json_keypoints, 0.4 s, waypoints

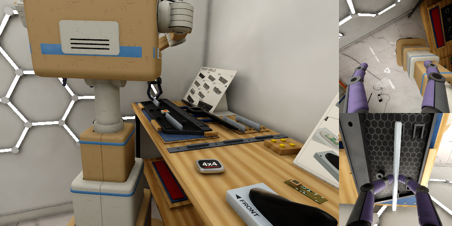R 472 -127 68, 4 -1 -100, -39 92 -2, 6, tips 0 -11 145, 0 11 146. L 255 258 171, 0 0 -100, 0 -100 0, 126, tips 0 75 146, 0 -74 147. Base. Camera -764 -296 328, 96 5 -27, 6 -100 3
{"right": {"points": [466.6, -126.2, 187.5, 476.5, -138.8, 67.9, 466.6, -115.1, 67.3], "thumb": [0.0, -10.9, 145.2], "index": [0.0, 11.4, 145.9]}, "left": {"points": [255.4, 257.9, 290.7, 255.2, 184.8, 170.7, 255.2, 330.9, 170.7], "thumb": [0.0, 74.6, 146.0], "index": [0.0, -74.1, 146.5]}, "base": [0.0, 0.0, 0.000]}

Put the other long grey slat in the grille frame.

{"right": {"points": [464.7, -123.5, 185.2, 473.5, -133.5, 65.5, 465.8, -115.0, 65.1], "thumb": [0.0, 8.7, 135.0], "index": [0.0, -17.4, 129.2]}, "left": {"points": [255.4, 257.7, 290.7, 255.3, 184.7, 170.6, 255.3, 330.8, 170.7]}, "base": [0.2, 0.1, 0.001]}
